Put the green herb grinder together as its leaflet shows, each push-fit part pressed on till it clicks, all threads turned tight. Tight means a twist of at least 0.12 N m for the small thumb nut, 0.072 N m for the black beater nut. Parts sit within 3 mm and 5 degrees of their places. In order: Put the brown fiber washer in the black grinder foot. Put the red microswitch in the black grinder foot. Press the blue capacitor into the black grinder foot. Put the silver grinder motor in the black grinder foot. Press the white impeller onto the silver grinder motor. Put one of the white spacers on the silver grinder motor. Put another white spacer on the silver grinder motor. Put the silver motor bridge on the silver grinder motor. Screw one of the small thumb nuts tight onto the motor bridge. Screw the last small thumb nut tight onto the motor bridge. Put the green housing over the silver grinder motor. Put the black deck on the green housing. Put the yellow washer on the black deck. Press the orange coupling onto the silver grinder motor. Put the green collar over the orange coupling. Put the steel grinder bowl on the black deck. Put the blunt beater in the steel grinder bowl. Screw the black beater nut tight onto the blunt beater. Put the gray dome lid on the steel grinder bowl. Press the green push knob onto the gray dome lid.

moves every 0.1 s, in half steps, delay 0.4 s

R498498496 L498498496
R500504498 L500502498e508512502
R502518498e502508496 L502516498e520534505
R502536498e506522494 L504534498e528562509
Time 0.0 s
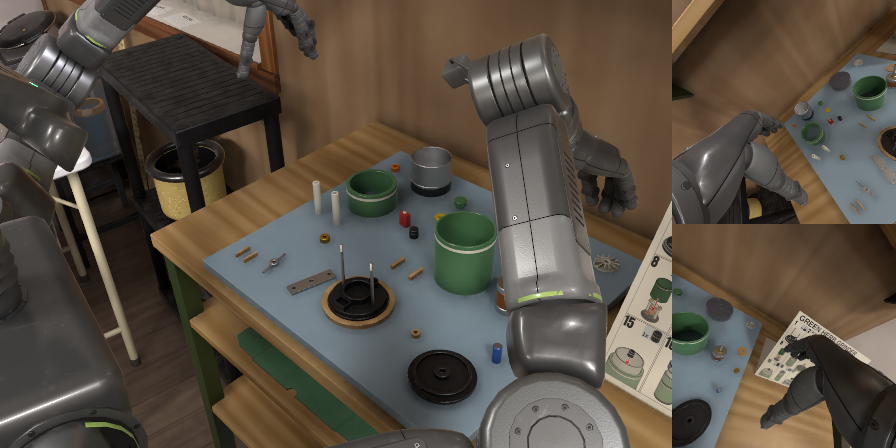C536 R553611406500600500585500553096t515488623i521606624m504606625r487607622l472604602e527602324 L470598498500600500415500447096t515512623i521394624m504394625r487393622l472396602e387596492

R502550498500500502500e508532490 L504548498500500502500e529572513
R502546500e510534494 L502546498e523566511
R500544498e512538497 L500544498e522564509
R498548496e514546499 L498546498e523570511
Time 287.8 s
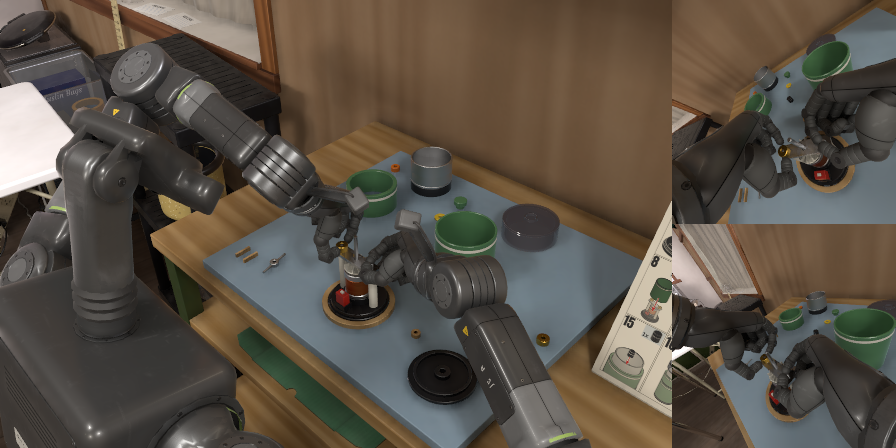C536 R498658444423557530536499593000t520539606i520553606m507544572r490541564l479540558e544659335 L490657455500600500448500415012t517472606i518434608m507457574r490460566l479461559e423602491

hold
hold
hold
hold
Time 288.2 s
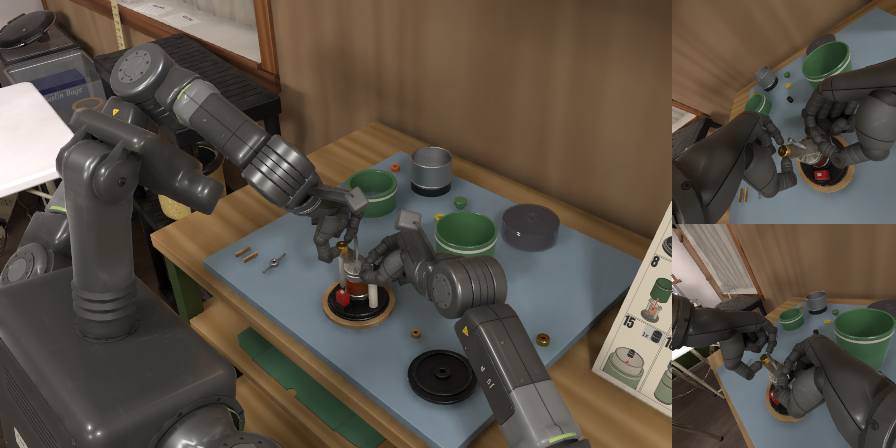C536 R498658444423557530536499593000t520539606i520553606m507544572r490541564l479540558e544659335 L490657455500600500448500415012t517472606i518434608m507457574r490460566l479461559e423602491

hold
hold
hold
hold
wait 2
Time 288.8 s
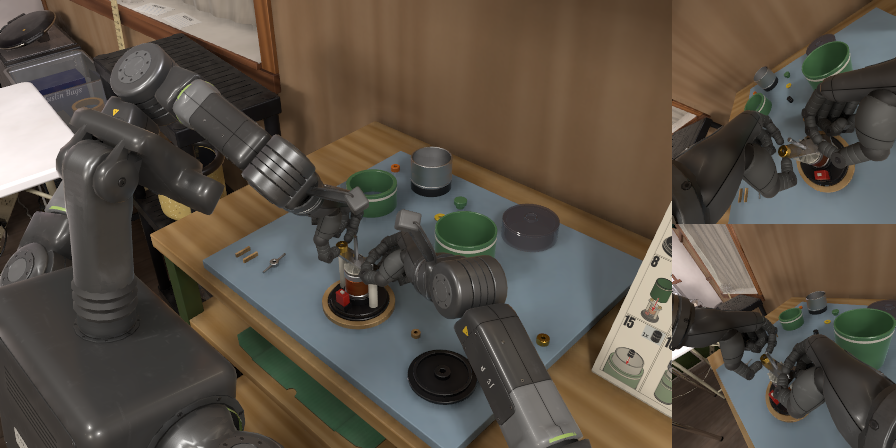C536 R498658444423557530536499593000t520539606i520554606m507544572r490541564l479540558e544659335 L490657455500600500448500415012t517472606i518434608m507457574r490460566l479461559e423602491

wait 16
Lt500497500i500503500
Lt500495500i500505500
Li500505500
Li501505500
Lt500499499i501504498
Lt501490494i502512493m500500498r500500497l500500498
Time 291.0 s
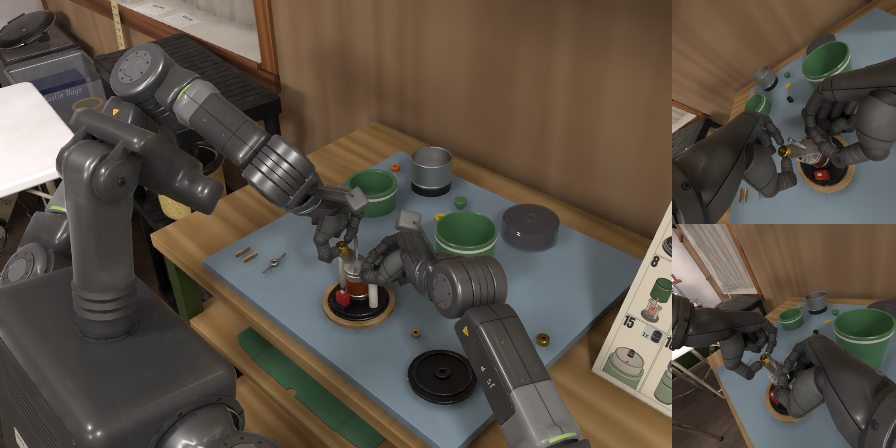C536 R498658444423557530536499593000t520539606i520554606m507544572r490541564l479540558e544659335 L490657455500600500448500415011t517471606i518435608m507457574r490460566l479461559e423602491

Lt503482489i504518488m500500497
Lt503480489i505520487m500500497r500500497l501500497
L498498500500504500500t502483491i504518489m500500497r500500497
L500498500500520500500m500500497l501499498
L500500500500538500500t502481489i504520487m500500497r500500497l500500498
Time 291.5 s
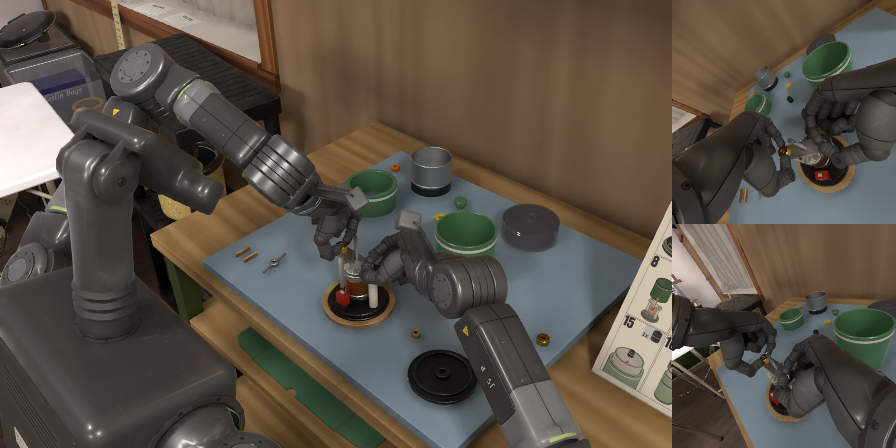C536 R498658444423557530536499593000t520539606i520554606m507544572r490541564l479540558e544659334 L490657455500600500448500415005t517467606i518439608m507457572r490460564l479461558e423602491

L500500500498548500500t501485492i503516490m500500497r500500497l500500498
L500500500498550500500t499490495i502512494m500500497l500500498
L502500498500550500500t499488494i502514492m500500497r500499497l500499498
L500500498500548500500t499485492i501516490m500500497l500499498
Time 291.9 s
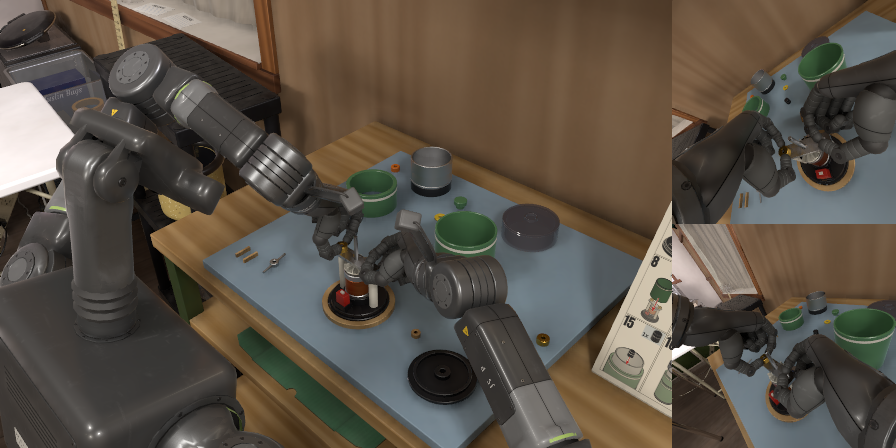C536 R498658444423557530536499593000t520540606i520553606m507544572r490541564l479540558e544659334 L490657455500600500437500422004t519467606i518439608m507457568r490460561l479460555e420604493

L500500500500536500500t500483490i502518488m500499498
L498500502500524500500t501481488i499519487r499499499l500499499e481512511
L498500504500518500500t502479487i501521485m500499499
L496500506500516500500r499499499
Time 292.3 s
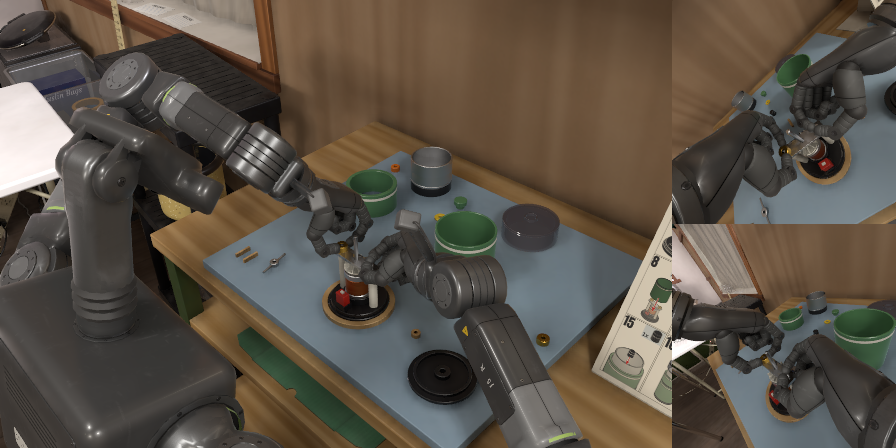C536 R498658444423557530536499593000t520539606i520553606m507544572r490541564l479540558e544659334 L490657455500600500417500444004t520467606i523440608m507457565r491459558l479460552e415608498

L496500506500514500500r500498499
L496500506500518500500
Rm500500499 L496500506500530500500
Rr500500499 L498500506500540500500
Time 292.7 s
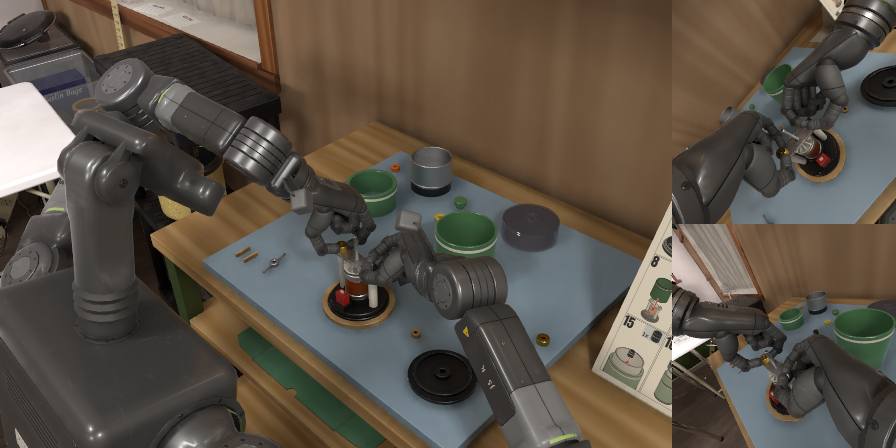C536 R498657444423557530536498593000t520540606i520554606m507544572r490541564l479540558e545659335 L491657454500600500408500461004t518467606i518440609m507456563r490458556l478458551e411611501

L498500506500546500500e477530517
L498500504498544498500
L498500502498528498500
hold
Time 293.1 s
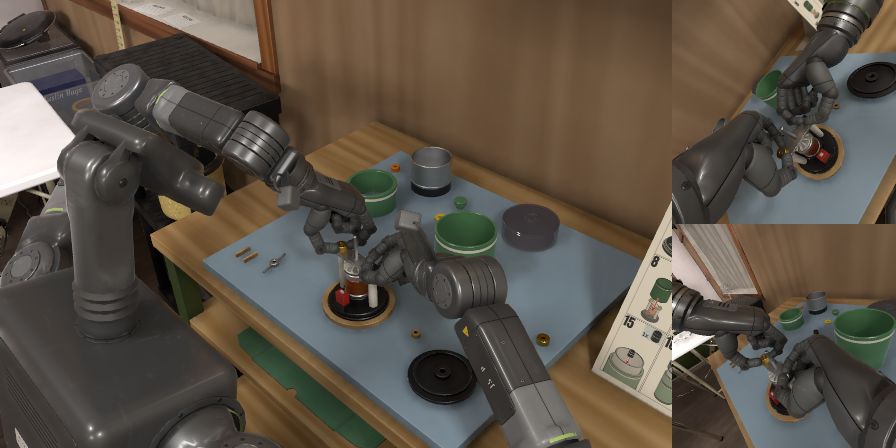C536 R498657444423557530536498593000t520540606i520554606m507544571r490541564l479540558e545659335 L490657454500600500402500478004t521466606i518440609m507455563r490457556l478458551e409614503

Lt495481487i505522484
hold
hold
Rr500500501
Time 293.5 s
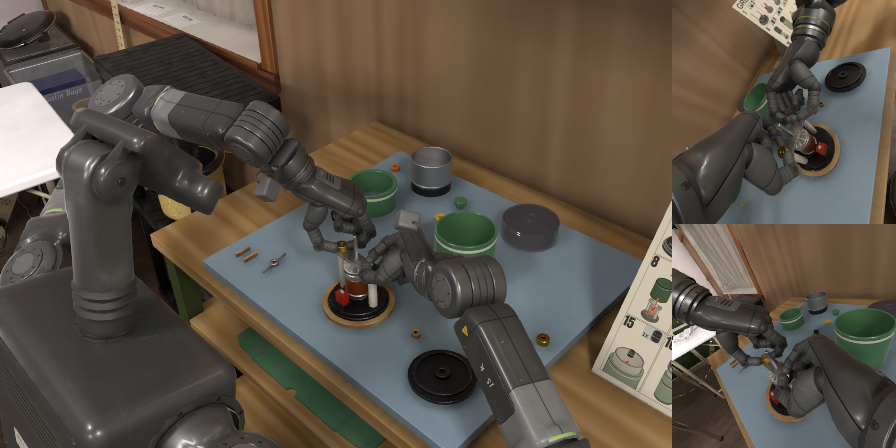C536 R498658444423557530536499593000t520540605i520554606m507544571r490540563l479539557e544659335 L490657455500600500400500502003t524465606i518440609m507455563r490457556l478458551e405620506

Rm500500501
Lt496482488i505521484
Lt497491495i503511494
Lt500501500i500501500
Li499499500
Lt500502500i499498500
Lt500503500i499497500
Rr500500499 L500498502t500505502i499497500
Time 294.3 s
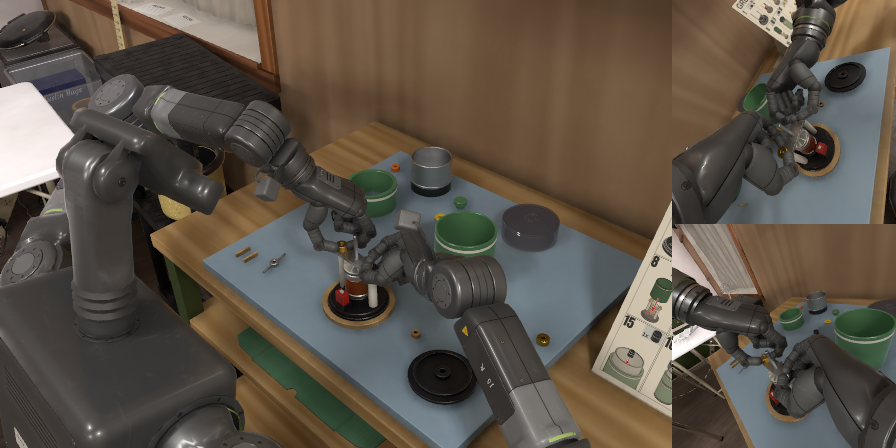C536 R498658444423557530536499593000t520540605i520554606m507544572r490540564l479540558e544659335 L490657455500600499400500502003t524465606i519440609m507455563r490457556l478458551e405620506

Lt497505501i499496499m500501505r500501502l500500502
Rm500500499 Lt495503500m500501506r500502506l500501504
Lt495501499i500499499m500500506r500502504l501502506
L498498498m499500506r500503504l500501503
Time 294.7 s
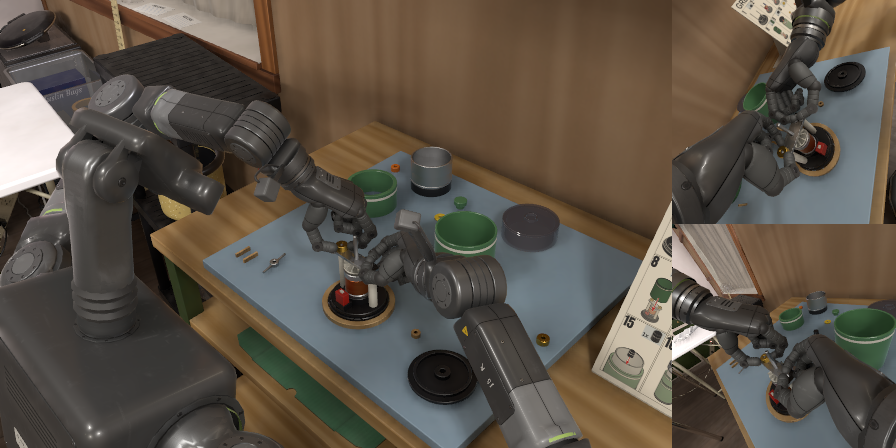C536 R498658444423557530536499593000t520540605i520554606m507544572r490540564l479540558e544659335 L490657455500600499400500502006t524467606i518437609m507455563r490457556l478458551e405620506

L498498498500482500500t498501500m499500505r500502504l500500502
Rm500500501 L498498498500454502500l500500502e517464483
L498498498500434502500m500500502
Rr500500501 L498498498502426500500r500499502
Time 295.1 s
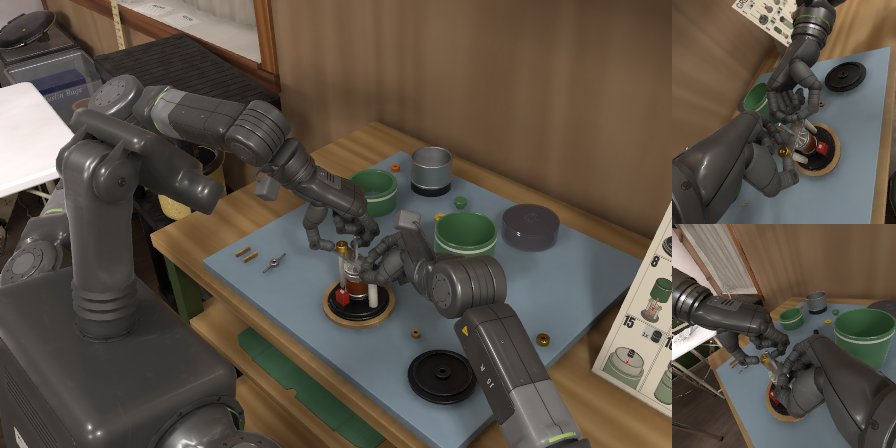C536 R498658444423557530536499593000t520540605i520554606m507544571r490540563l479540558e544659335 L490657455500600499400500502011t519471606i517434608m507456569r490459561l478460556e405620506

L498498498502426500500l500500501
L498498498500426500500
L498498498500426500500l501501501e550454456
L496500498500424500500
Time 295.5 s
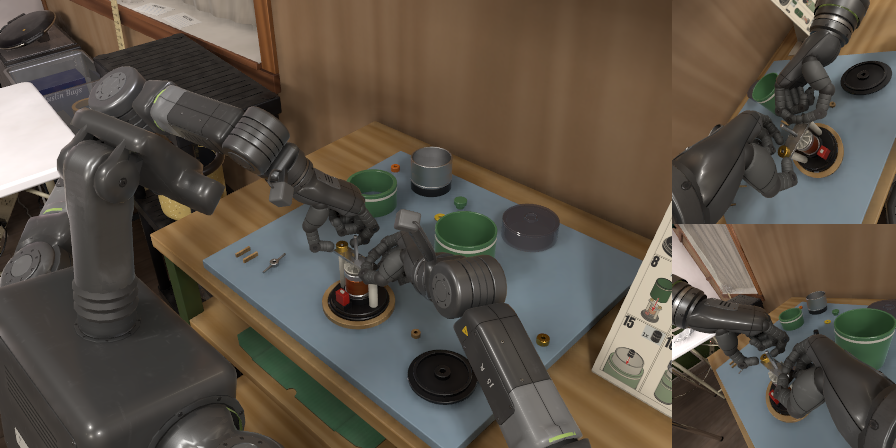C536 R498658444423557530536499593000t520540605i520554606m507544571r490540563l479540558e545659335 L490657455500600499405499470012t518472607i517434608m506457574r490461564l478460558e410612502

L498498498502442500500
L498500498500472500500
hold
L498498502500500500500
